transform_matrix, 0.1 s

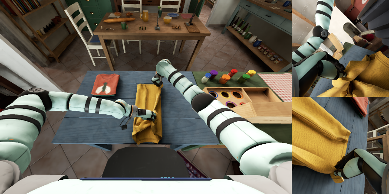R 612 -90 834, -4 -43 -90, 52 76 -39, 0, tips 10 30 105, 18 40 104, 4 41 106. L 333 -31 864, 0 -47 -89, -2 88 -47, 0, tips 12 -34 105, 18 -43 106, 3 -41 105. Base. Head 0 50. Camera 126 10 1393, 56 -1 -83, 0 -100 1
right matrix: -0.855 0.517 -0.039 0.612 0.481 0.763 -0.432 -0.090 -0.194 -0.389 -0.901 0.834; gripper: 0.000; thumb: 0.010 0.030 0.105; index: 0.018 0.040 0.104; middle: 0.004 0.041 0.106
left matrix: -1.000 -0.024 0.005 0.333 -0.023 0.885 -0.465 -0.031 0.007 -0.465 -0.885 0.864; gripper: 0.000; thumb: 0.012 -0.034 0.105; index: 0.018 -0.043 0.106; middle: 0.003 -0.041 0.105
base: 0.000 0.000 0.000
head: 0.001 0.872

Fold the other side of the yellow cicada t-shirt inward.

right matrix: -0.844 0.533 -0.060 0.612 0.500 0.741 -0.448 -0.090 -0.195 -0.408 -0.892 0.833; thumb: 0.019 0.069 0.081; index: 0.015 0.019 0.091; middle: 0.004 0.027 0.097
left matrix: -1.000 -0.023 0.005 0.334 -0.022 0.876 -0.481 -0.026 0.007 -0.481 -0.877 0.860; thumb: 0.018 -0.073 0.080; index: 0.015 -0.016 0.090; middle: 0.005 -0.028 0.097
head: -0.001 0.872
